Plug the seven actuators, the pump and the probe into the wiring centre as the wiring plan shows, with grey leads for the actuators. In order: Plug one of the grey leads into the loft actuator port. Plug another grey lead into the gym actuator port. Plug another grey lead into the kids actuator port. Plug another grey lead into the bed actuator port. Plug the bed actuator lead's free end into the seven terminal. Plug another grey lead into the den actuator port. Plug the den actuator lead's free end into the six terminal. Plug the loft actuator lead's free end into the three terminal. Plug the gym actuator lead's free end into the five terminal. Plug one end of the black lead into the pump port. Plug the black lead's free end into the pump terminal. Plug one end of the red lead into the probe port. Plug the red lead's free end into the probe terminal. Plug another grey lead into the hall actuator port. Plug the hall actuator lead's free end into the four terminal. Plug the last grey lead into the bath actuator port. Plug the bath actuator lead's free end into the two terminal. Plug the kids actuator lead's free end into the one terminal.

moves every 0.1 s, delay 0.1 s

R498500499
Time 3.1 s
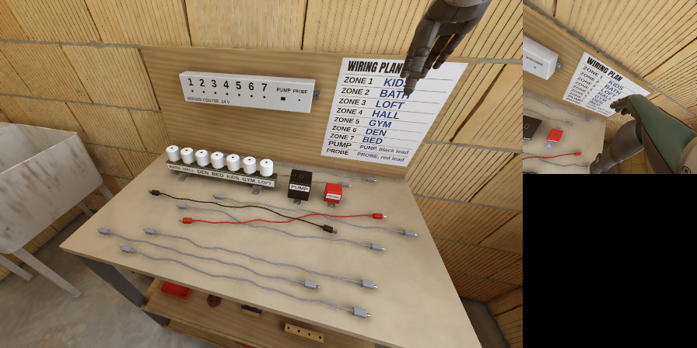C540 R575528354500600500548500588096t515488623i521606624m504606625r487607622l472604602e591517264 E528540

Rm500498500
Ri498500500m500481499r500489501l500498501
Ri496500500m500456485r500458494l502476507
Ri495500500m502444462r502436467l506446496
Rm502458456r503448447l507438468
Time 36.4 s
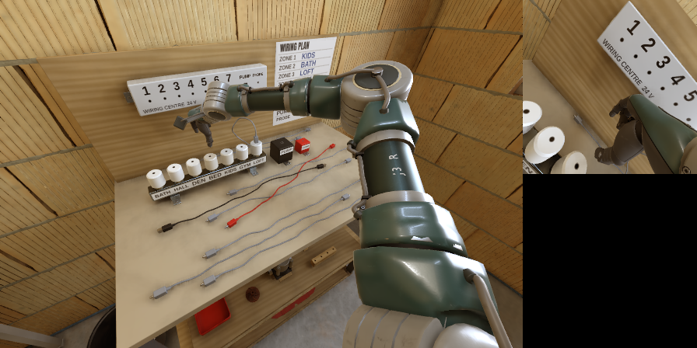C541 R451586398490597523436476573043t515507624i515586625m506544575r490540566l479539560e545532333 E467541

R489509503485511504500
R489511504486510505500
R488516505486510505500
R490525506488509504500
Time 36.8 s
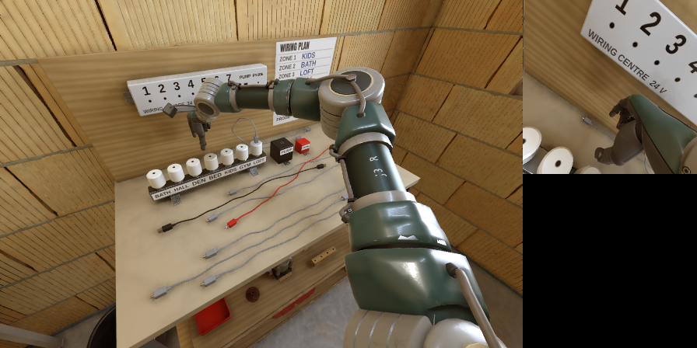C541 R446593400485599501451491587043t515507624i515586625m506544575r490540566l479539560e537536335 E467541

R491533508492506502500
R493538508e481521504
R494538507e483520503
R495534506e486520502
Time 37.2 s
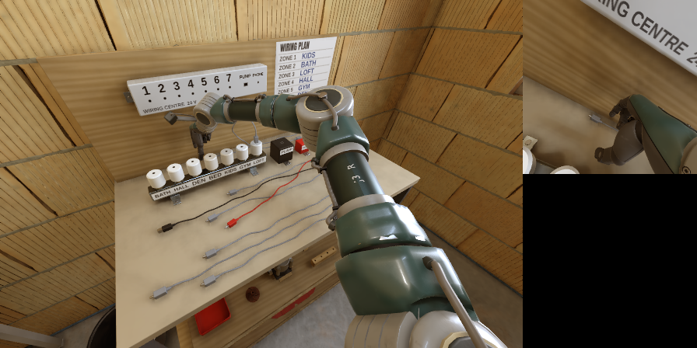C541 R443606403484599497454495589043t515507624i515586625m506544575r490540566l479539560e530544336 E467541

R496530505e487520502
R497520503500501501500
R499509500
R500501498500500500500
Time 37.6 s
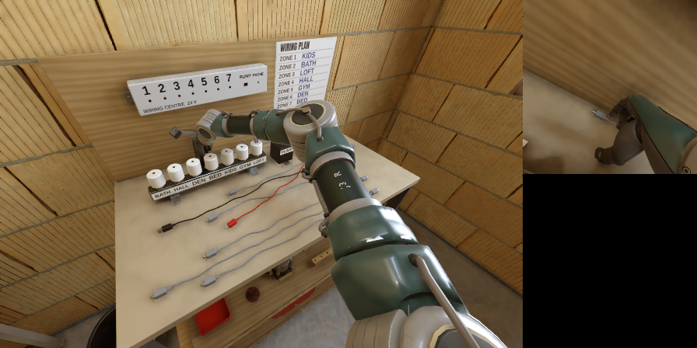C541 R442616405483598497455495589043t515507624i515586625m506544575r490540566l479539560e527549337 E467541

R500498498
hold
hold
R497501498
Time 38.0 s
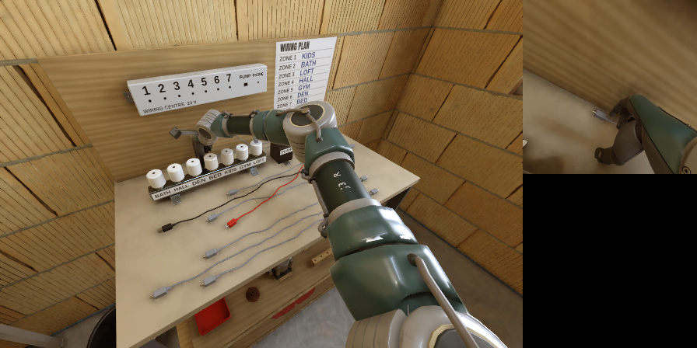C541 R442615405483599497455495589043t515507624i515586625m506544575r490540566l479539560e526549337 E467541

R492504498500499500500
R490506498
R492508499500499500500
R496506498
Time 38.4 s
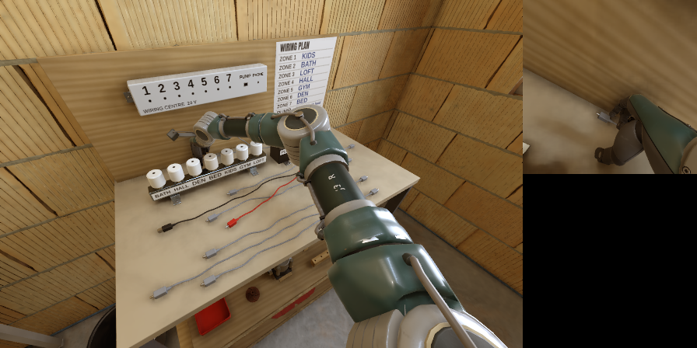C541 R439618405483599496453496588043t515507624i515586625m506544575r490540566l479539560e523552337 E467541

R499503498
hold
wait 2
Rt500506500i500494500
R500502498t500511500i500488500
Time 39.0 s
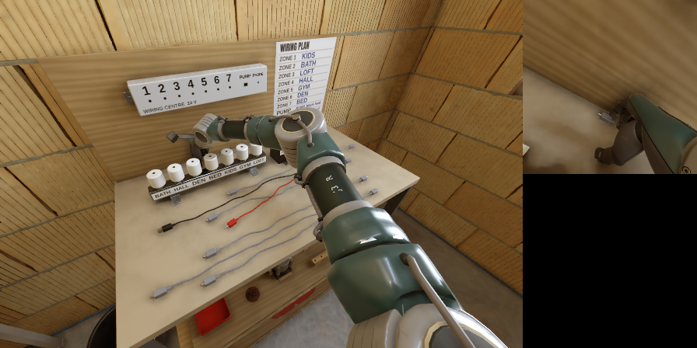C541 R438619405483598496453495588043t515507624i515586625m506544575r490540566l479539560e523552337 E467541

R500503498t500511500i500488500
R500504497t500510500i500488500
R501505497t500501500i500495500
R501506497t500502499i501494499m500500499r500500499l500500499
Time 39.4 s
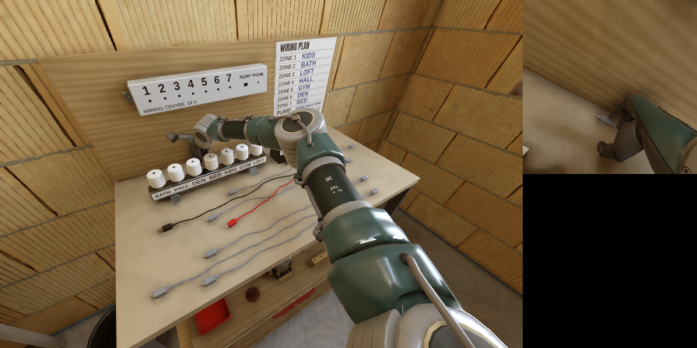C541 R438619406482598497453494588026t515520625i514579626m506544575r490540566l479539560e522553337 E467541

R501507497t501508498i502486498m500500497r500500497l500500497
Rt500507499i501488499
R501506496t501503500i501492500m500500497r500500497
Rt500499500m500500497r500501498l500501498
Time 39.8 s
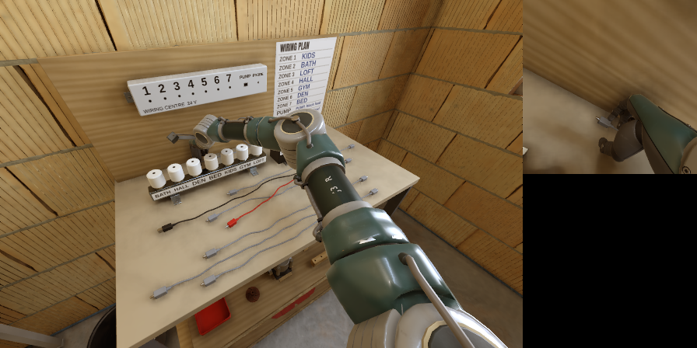C541 R438619406482598497453494588017t515526623i516572625m506544572r490540563l478539557e522553337 E467541

Ri500497500r500501498
hold
hold
R501506497500500499500
R499508498502500501500m500500499
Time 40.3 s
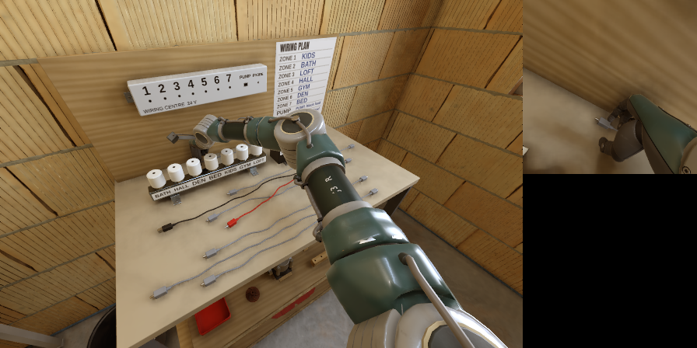C541 R438619406482598497453494588019t515524623i515572625m506544569r490541561l478540555e522553337 E467541

R497510499504500503500
R496506500505500504500t500505500i500494499
R496508500504499502500t501508500i501493499r500500499l501500499
R497509500502500501500t502509499i501493499m500500499
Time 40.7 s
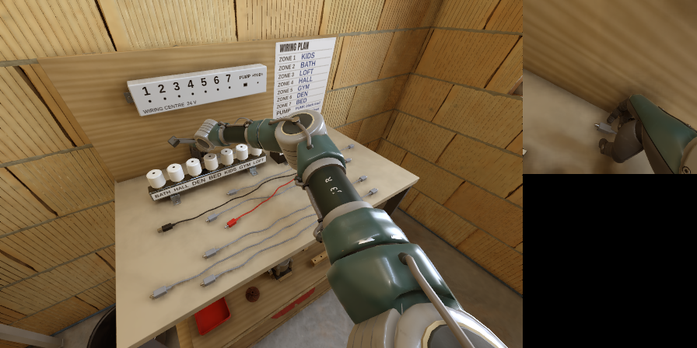C541 R436621407478598503453487587015t515525623i516566624m506544568r490541561l478540555e522554338 E467541

Rt501509499i501493499m500500498r500501498l500500498
R499509499501500500500t501509499i500493499
R500508499t501508499i501493498m500501498r500501498
Rt501508499i501493498l500501499
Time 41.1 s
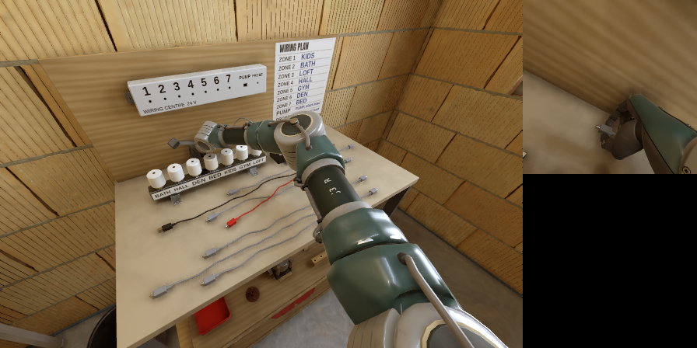C541 R436621407478597503453486587003t516533622i516560623m506544566r490542559l478540553e522554338 E467541

Rt500508498i501491497m500501498r499501498l500501499
Rt500508498i501489497l500501498
Rt500508498m500500498r500501498
R501502499
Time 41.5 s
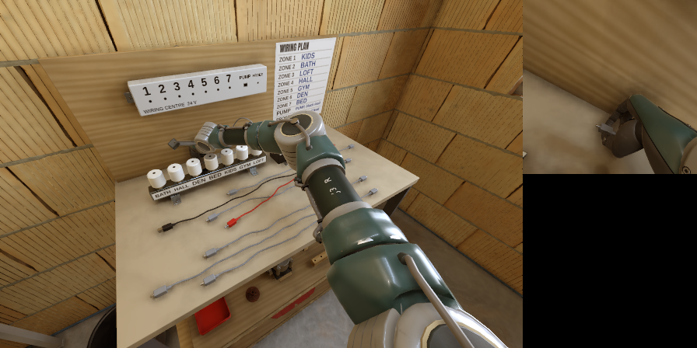C541 R436621407478597504453486587002t516535622i516559624m506545564r490543557l478542552e522554338 E467541

R501490498
R503474496e509482499
R506456493504498499500t500506499i501493498e515473499
R509451490507496498500t500502500i500498500e519471498
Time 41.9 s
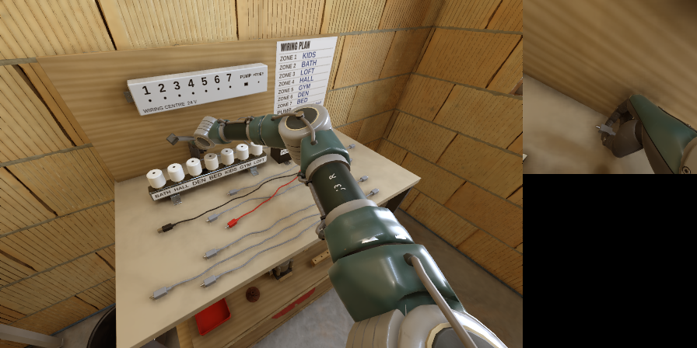C541 R438612405478598505452485587003t515534623i517559624m506545563r490543556l478542551e527547336 E467541

R512462491511493497500t500502500i500499500e522476497
R514474493514491496500t500503500i500497500m500500501r500499501l501500501
R515482494516490495500
R515483494516490495500i500496499m500500502
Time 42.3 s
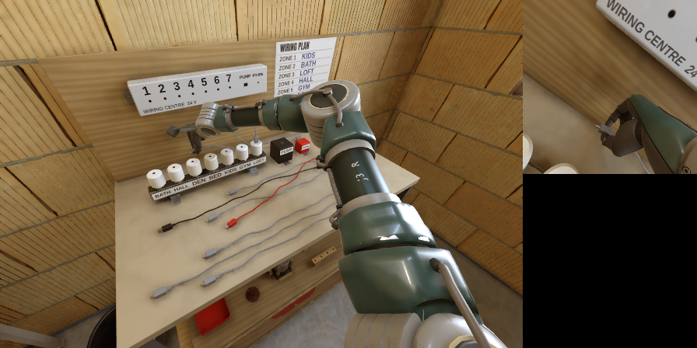C541 R443600404482596521442472576004t515534624i516560625m506545563r490542557l478542552e536539335 E467541

R515484494516489495500t500505499i500495498
R515484494516489495500
R515485494516490495500i501495499l500499501
R515485494515490495500
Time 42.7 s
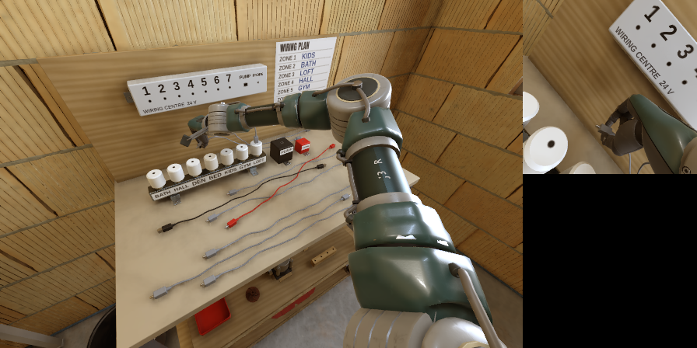C541 R450593402484590540429461559003t515534624i516559625m506544565r490542557l478541552e547537334 E467541

R515485494515490495500
R515485495516490496500
R515485495516490496500
R516485495516490495500
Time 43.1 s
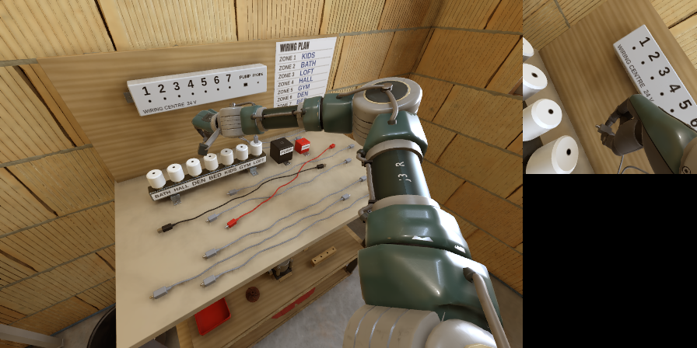C541 R456587401483580557419455538003t515534624i516559625m506545565r490542557l478541553e557538332 E467541

R515485495516490495500
R515485495516490495500
R516486495515490495500
R516487495515489495500
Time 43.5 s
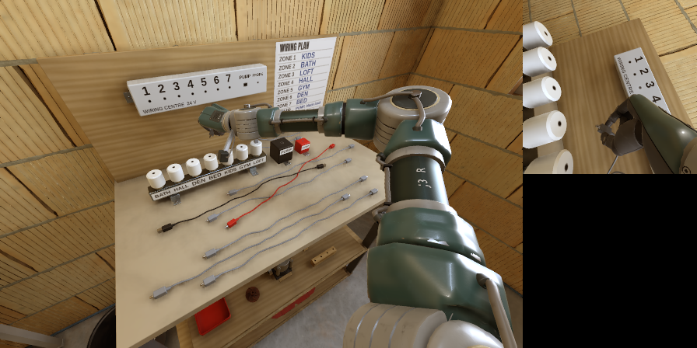C541 R462580400479567572412456515003t515534624i516559625m506545565r490542557l478541553e567540329 E467541

R516488496516489495500
R515489496516490496500
R515491496516490496500
R516493497516490495500
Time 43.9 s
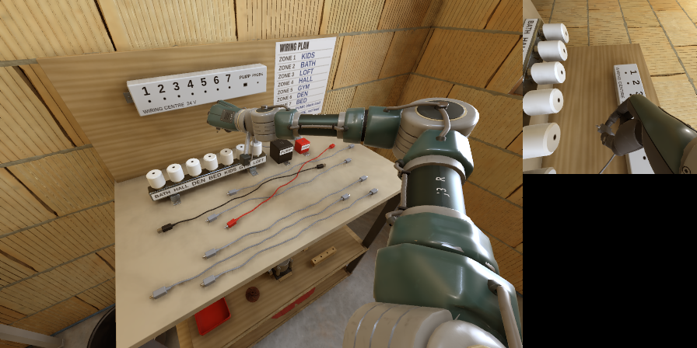C541 R469575399470548582408462489003t515534624i516559625m506545565r490542557l478541553e576545325 E467541

R516496499516490495500
R515501499515490496500
R515508501515490496500t500506498i500494498r500500501
R516511502515490495500t500505499
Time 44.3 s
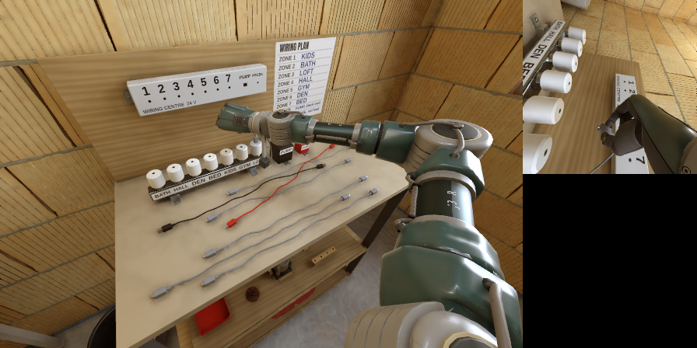C541 R474575400462534586409471471003t515534624i516559625m506545565r490542558l478541553e583555322 E467541

R517508501516490495500
R518505499515491496500i501495499r499500500
R518511496513492497500
R515517493510494497500
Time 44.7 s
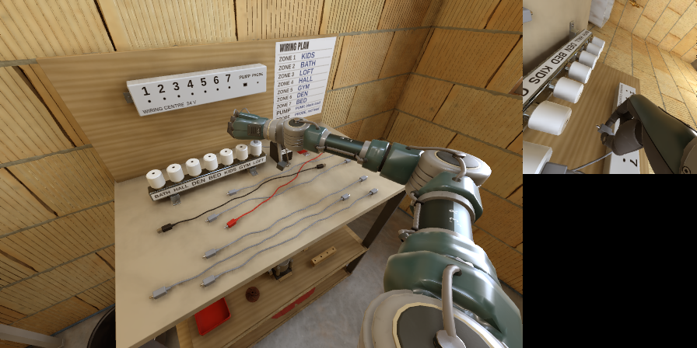C541 R482580399451517585413486453003t515534624i516559625m506545565r490542558l478541553e588566318 E467541

R510523492t500506498i501494498
R505522491
R502514494
hold
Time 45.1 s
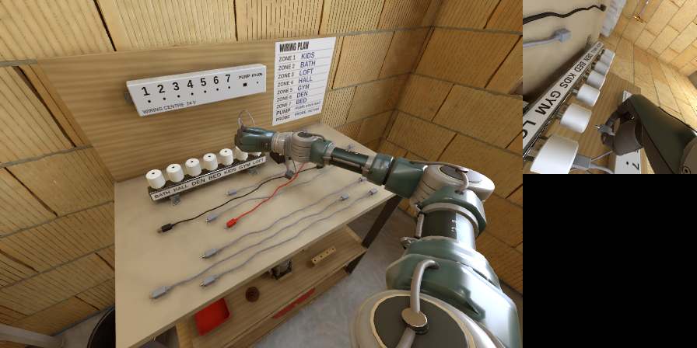C541 R485587397450515585413489451003t515534624i516559625m506545565r489542558l478541553e590571315 E467541

hold
R499500499501500500500
R499501498503500500500
R499503497505500501500
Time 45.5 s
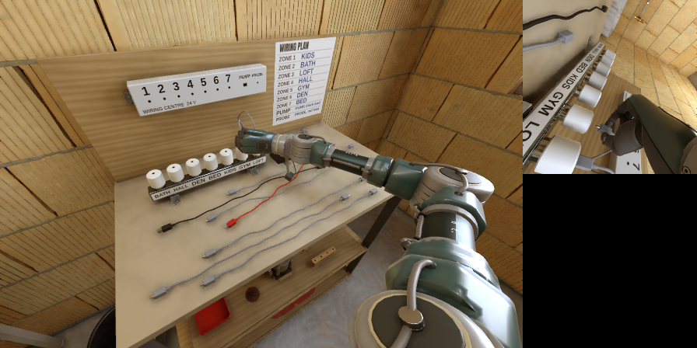C541 R485588397450513586414490451003t515534624i516559625m506545565r489542558l478541553e590571315 E467541

R500503497507500501500
R500504497508500501500e500509498
R500506498506500501500e500508498
R500508498e499509498
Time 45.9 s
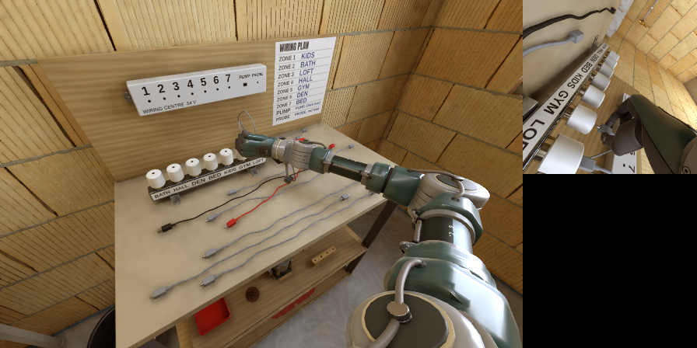C541 R485590397450504586414493450003t515534624i516559625m506545565r489542558l478541553e590575314 E467541

R501509499502500500500
R501508500
Rt501507498i501493498
R500503500t502508498i501491497m500500499r500501499l500501499
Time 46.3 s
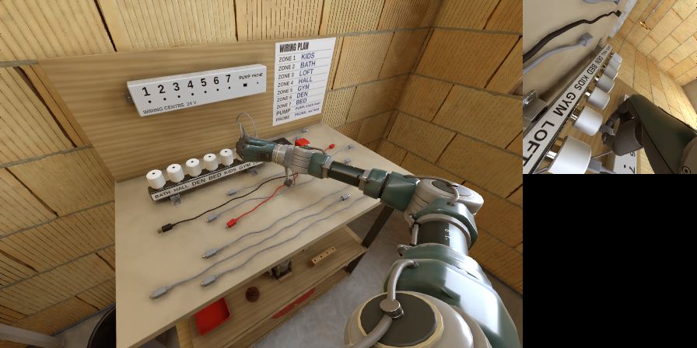C541 R485592397450503586414493450002t513535623i516559625m506545565r489542558l478541553e590578314 E467541

Rt503509498i501490497r500501498
Rt503510497i502488496l500501498
Rt503512497i502487496m500500499
hold
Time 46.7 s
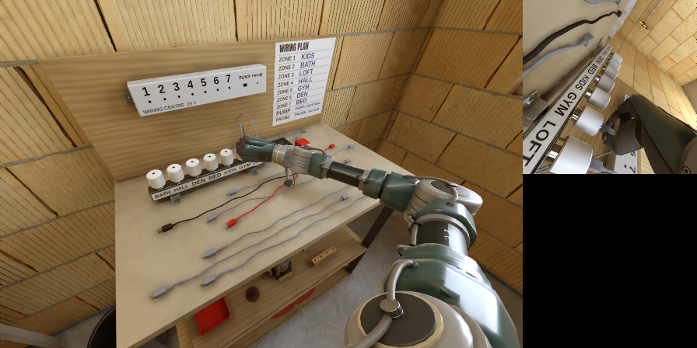C541 R485592397450503586414493450002t513535624i516559625m506545564r490543556l478542551e590578314 E467541

R500503500t504518494i503481493l501500500
R500506500t506524490i505475488
R501509501t506524490i505474488
R501511502t506525490i505473488
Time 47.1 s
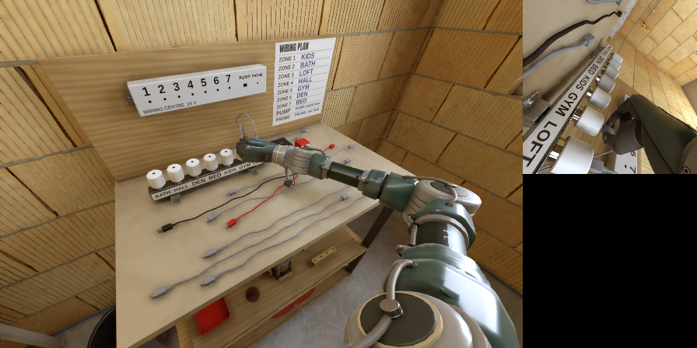C541 R485593398449502586414493450000t513536623i516559625m506545563r490543556l478542551e590579314 E467541

R501511502
R501511502t507524490
hold
hold
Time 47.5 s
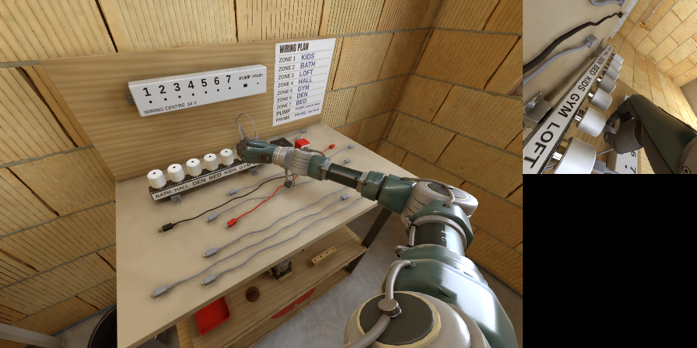C541 R485594398449502586414493449000t511538623i516560626m506545563r490543556l478542551e589580315 E467541

R501510502
R501512503t509522491
hold
Rt507522490i505472487
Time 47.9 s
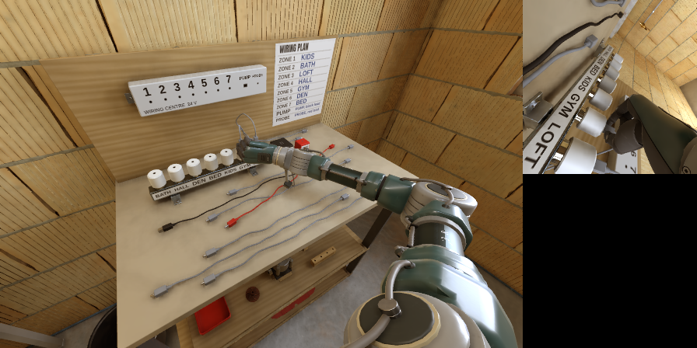C541 R485594399449501586414493449000t510539623i515561626m506545563r490543556l478542551e589581315 E467541

hold
hold
hold
R502511503
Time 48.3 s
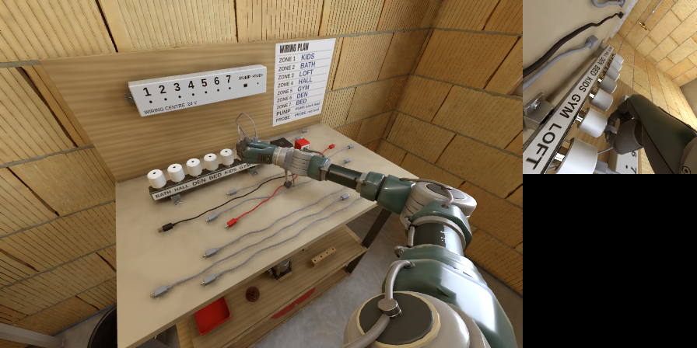C541 R485594398449502586414493449000t509540622i516562626m506545563r490543556l478542551e589581315 E467541

R502512503t510522490i506468484
Rt510523489i506467484
hold
Rm500501499
hold
R503511503
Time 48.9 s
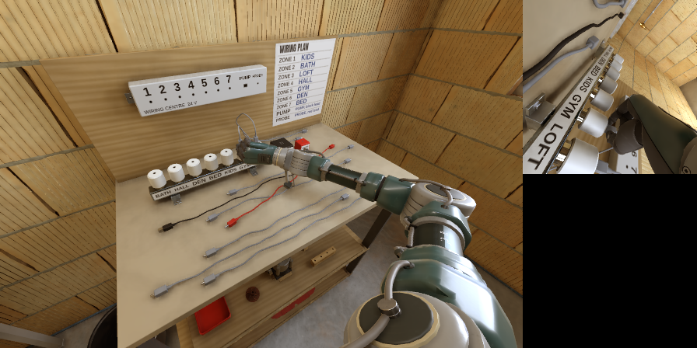C541 R485595399449501586414492449000t508541621i515562626m506545563r490543556l478542551e589581315 E467541

R503512503
R504513504
R504513505
hold
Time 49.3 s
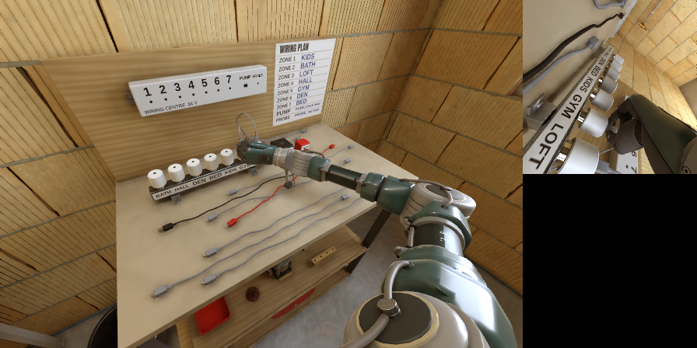C541 R486595399448501586415492449000t507542621i515563626m506546562r490543556l478542551e589581315 E467541

hold
R501506502t505511496i503482494
R499502499t501500500i500499500
R499501499t500499500i500501500
R499500499t501498500i500501500
